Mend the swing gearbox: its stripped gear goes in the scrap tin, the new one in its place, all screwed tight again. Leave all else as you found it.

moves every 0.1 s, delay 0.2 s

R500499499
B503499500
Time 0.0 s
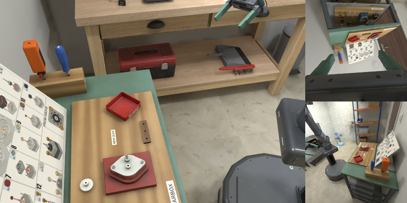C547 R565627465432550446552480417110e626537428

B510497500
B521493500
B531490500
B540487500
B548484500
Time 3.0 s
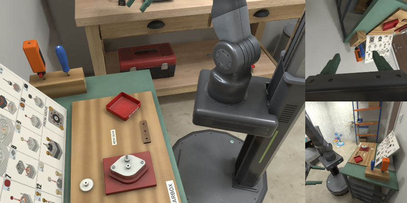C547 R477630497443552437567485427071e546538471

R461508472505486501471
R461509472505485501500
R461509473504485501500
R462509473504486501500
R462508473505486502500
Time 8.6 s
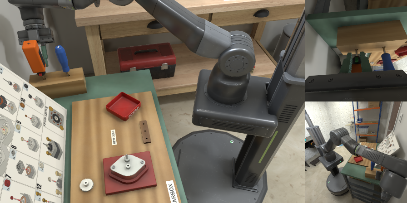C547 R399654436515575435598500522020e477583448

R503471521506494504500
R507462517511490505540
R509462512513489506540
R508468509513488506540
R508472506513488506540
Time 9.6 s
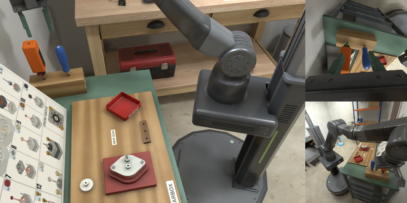C547 R403626448515594471584503554064e484572442

R501490494506484505500
R501493493505483505500
R500495491504482505500
R500496490503483504500
R500498489502483503500
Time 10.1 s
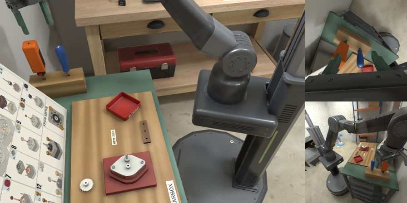C547 R403620445511599487562503578075e488566436

R499499489502482503500
R499499488501482504500
R499500488501482504500
R499499489501482503500
R499500488501482503500
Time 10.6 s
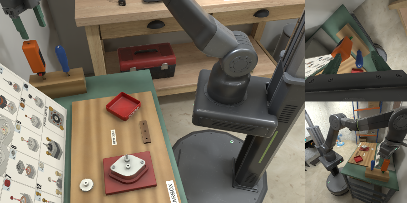C547 R402619438507600494532503595075e490564431

R499500488501482503500
R499499488501482503500
R499500489501482503500
R499500489501483503500
R500499492501487503500
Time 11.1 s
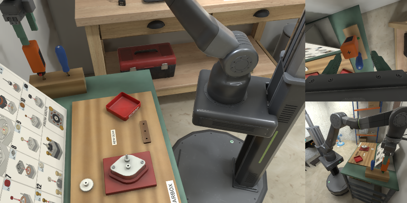C547 R401619431503600498497502600075e492563427

R500499495501491502500
R501499497
R501499499
hold
hold
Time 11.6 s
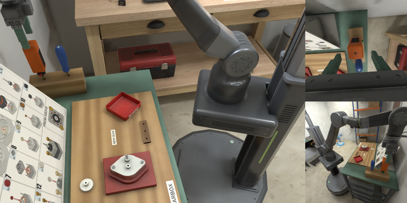C547 R400620428500600500479500598075e493562424

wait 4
R501508502500499500500
R501518502
R501525501
R501528500
R501528500
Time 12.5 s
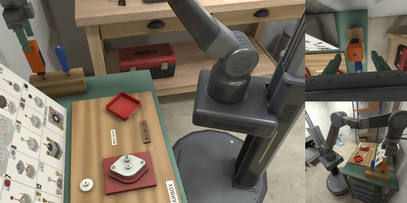C547 R400624428500600500478500598075e493562424

R501526500
R501520501
R501513501
R502506501
R502501500
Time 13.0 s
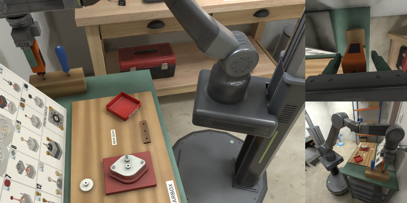C547 R400638428500600500478500598075e492563424

R501499500
R501499500499500500460
R501499501499500500460
R501499501500500501460
hold
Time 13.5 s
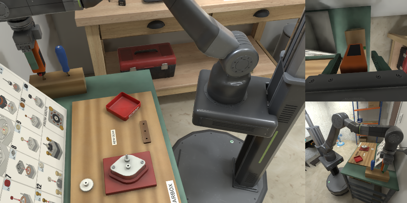C547 R400640428500600500478501598075e491564424

hold
hold
hold
R501499501500500500460
R501499501500500500460
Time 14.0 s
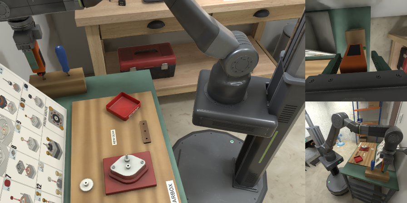C547 R400640428499600500478500598069e492563424

R501499500500500500490
R502499500500500500490
R502499500500500500490
hold
hold
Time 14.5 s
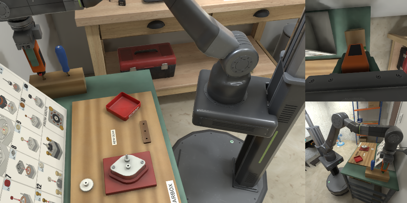C547 R400640428499600500478500598042e492563424

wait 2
R501488501
R501476501
R501464501
R502458499
R508458492
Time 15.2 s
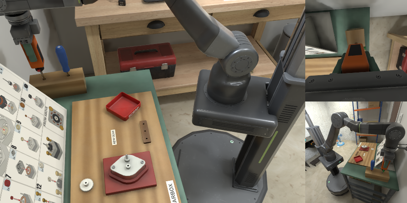C547 R400634428500600500478500598042e492563424

R516464482
R525477471
R531490464
R534496461
R534497461
